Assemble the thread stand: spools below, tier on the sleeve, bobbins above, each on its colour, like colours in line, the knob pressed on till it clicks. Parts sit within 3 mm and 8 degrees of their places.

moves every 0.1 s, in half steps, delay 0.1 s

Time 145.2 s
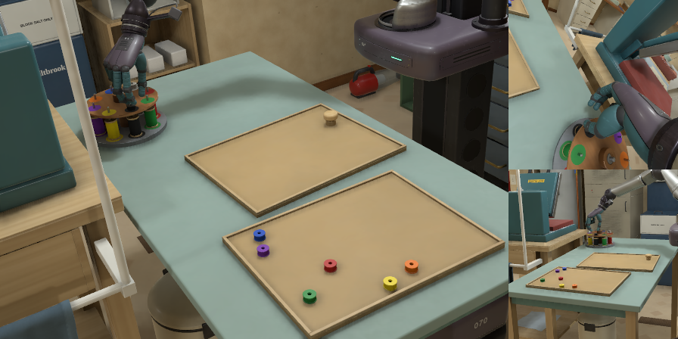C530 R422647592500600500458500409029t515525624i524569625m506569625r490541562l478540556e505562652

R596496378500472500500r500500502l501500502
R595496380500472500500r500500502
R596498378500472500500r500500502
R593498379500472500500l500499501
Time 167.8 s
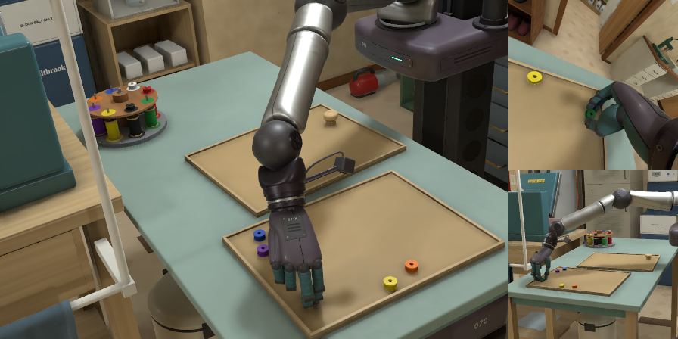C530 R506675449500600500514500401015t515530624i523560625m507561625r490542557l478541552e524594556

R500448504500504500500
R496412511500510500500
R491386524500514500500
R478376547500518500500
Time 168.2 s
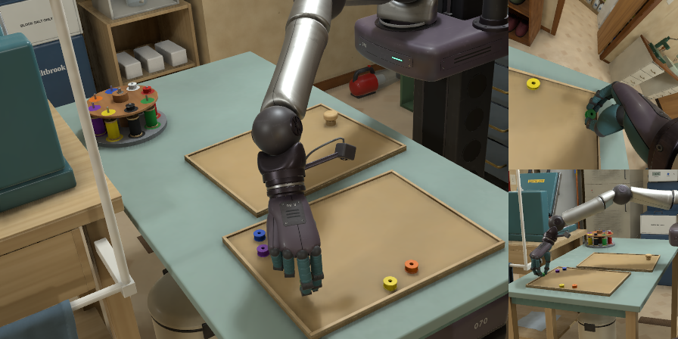C530 R505664450500600500510500400015t514530624i523559625m507561625r490542556l478541551e523585558

R467382571500520500500
R454408594500522500500
R445434612500522500500t501509498i500495499r500501500
R438462624500522500500t501510497i499494498m499496499
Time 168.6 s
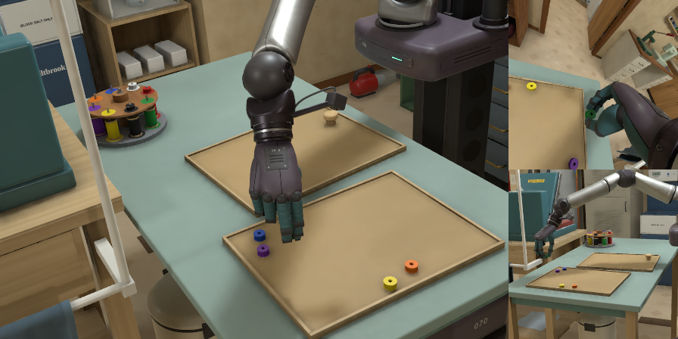C530 R498648463500600500498500400015t514530624i524559625m507561625r490543556l478541551e520565570

R435480631500520500500t502511497
R434492633500520500500t501509498
R434496633500520500500t501507498i499495498m500497499
R434498633500522500500
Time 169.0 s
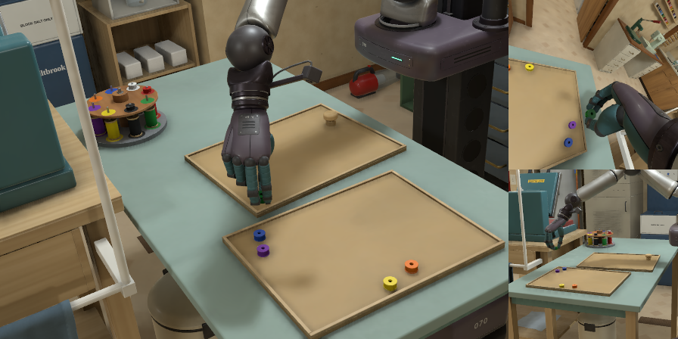C530 R488645483500600500486500401014t514531624i523559625m506561625r490543556l478541551e516553585

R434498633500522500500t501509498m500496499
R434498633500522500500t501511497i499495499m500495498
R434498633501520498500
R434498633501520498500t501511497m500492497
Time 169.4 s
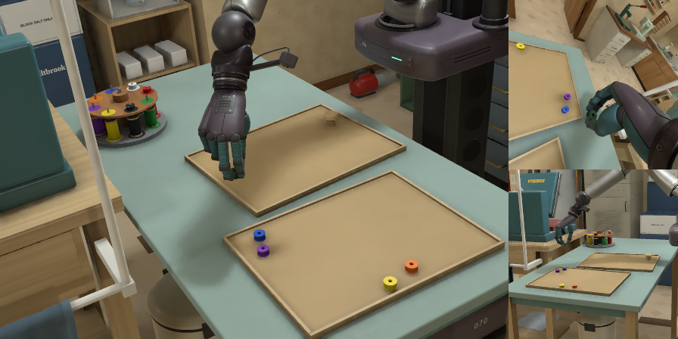C530 R477645504500600499474499403012t515532624i523555624m506563626r490543556l478541551e514547600

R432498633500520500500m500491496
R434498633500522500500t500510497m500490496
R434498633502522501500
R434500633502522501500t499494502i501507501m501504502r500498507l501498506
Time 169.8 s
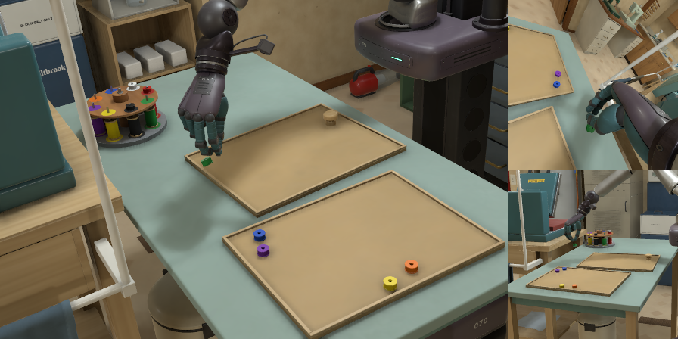C530 R467645523500600499465499406000t515541621i523553624m506555622r490543556l478541551e513544610

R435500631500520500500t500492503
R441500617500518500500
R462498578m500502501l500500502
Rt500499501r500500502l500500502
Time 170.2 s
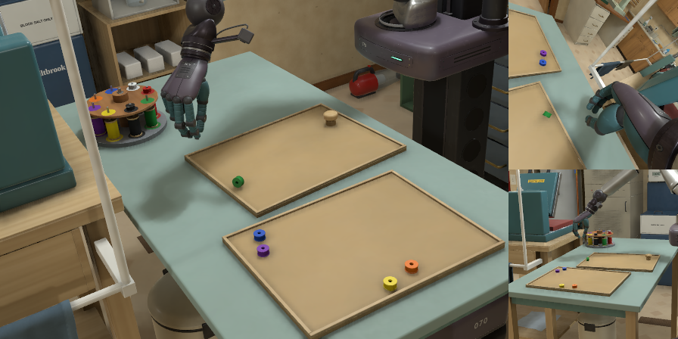C530 R457645543500600500454499411011t515534624i524560625m507560625r490541563l479539557e513543623

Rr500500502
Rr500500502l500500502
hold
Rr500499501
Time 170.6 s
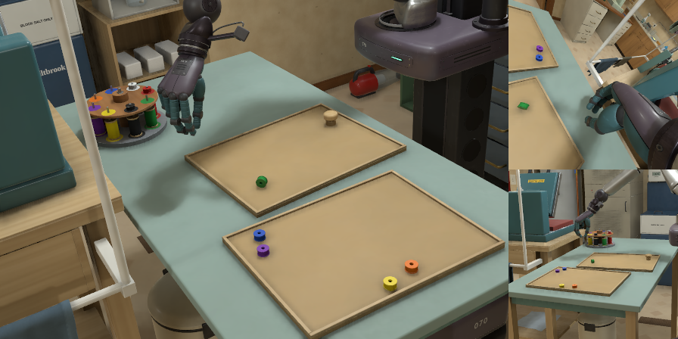C530 R456645546500600500453500412012t515533625i524560625m506560625r490541565l478539559e513543626

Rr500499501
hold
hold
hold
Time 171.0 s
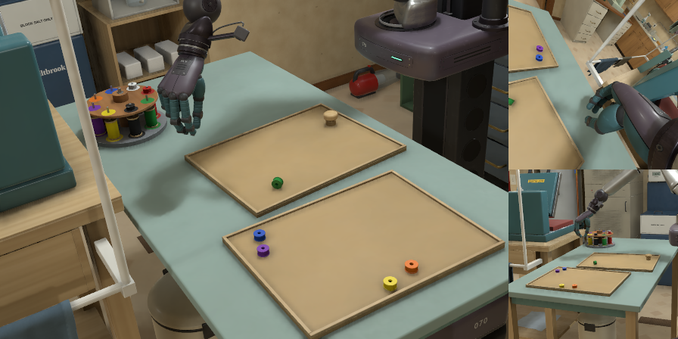C530 R456645546500600500453500412012t515533625i524560625m506560625r490540566l478539559e513542626

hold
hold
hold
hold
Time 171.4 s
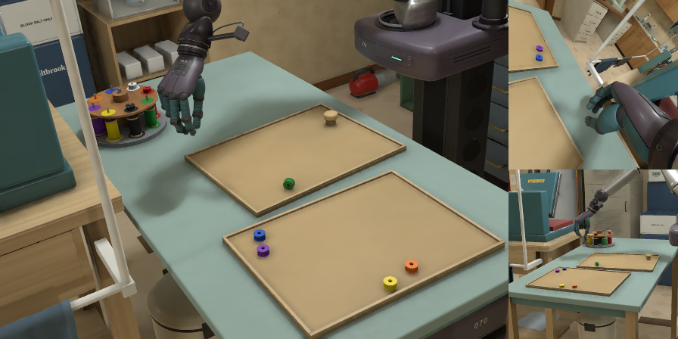C530 R456645546500600500453500412012t515533625i524560625m506560625r490540566l478539559e513542626

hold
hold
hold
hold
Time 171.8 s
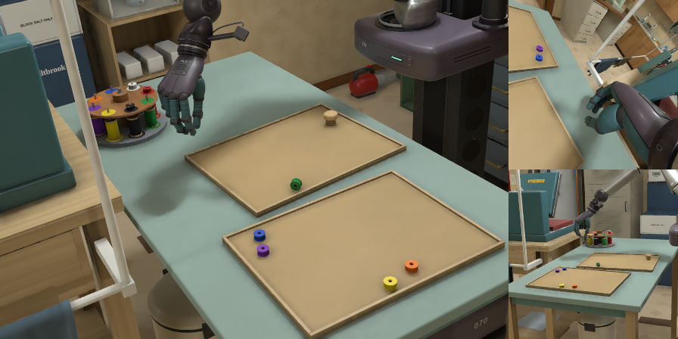C530 R456645546500600500453500412012t515533625i524560625m506560625r490540566l478539559e513542626

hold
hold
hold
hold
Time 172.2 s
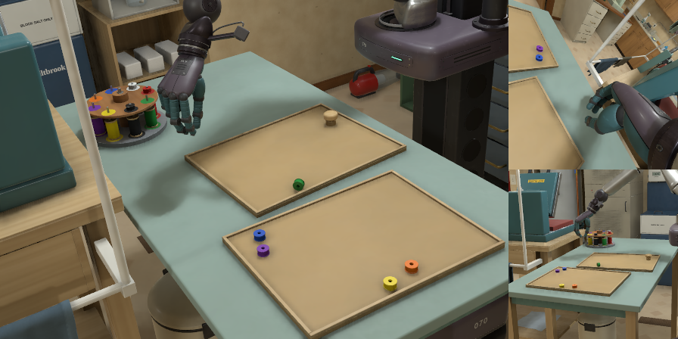C530 R456645546500600500453500412012t515533625i524560625m506560625r490540566l478539559e513542626

R504500500t500499500i500501501m500501500
R521504495500498500500t500494500i500506501m500506500
R545510489500496500500
R577516478500492500500i500504500
R601524470500488500500
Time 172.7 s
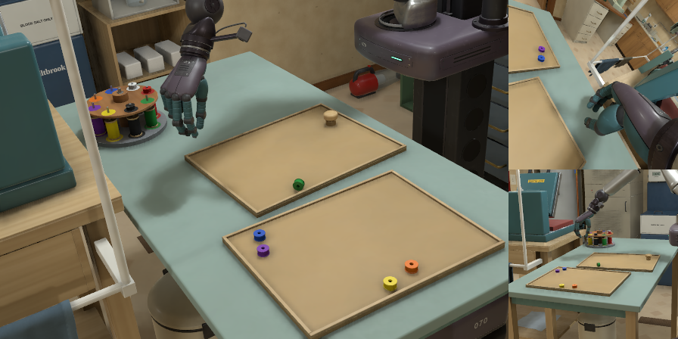C530 R458646545500600500454500411021t515529625i524565626m506565625r490540566l478539559e514542626

R619528464500486500500
R625530464500486500500
R628532463500486500500
R627534465500486500500
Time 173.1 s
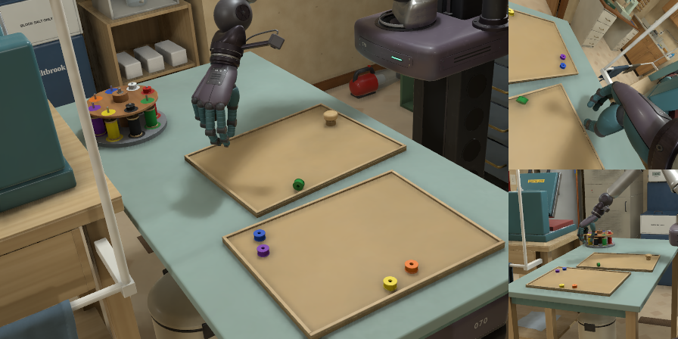C530 R475650539500600500460500408024t515528625i524566626m506566625r490540566l478539559e517539621

R623540463500486500500
R617544468500488500500
R601550472500490500500
R581552477500492500500
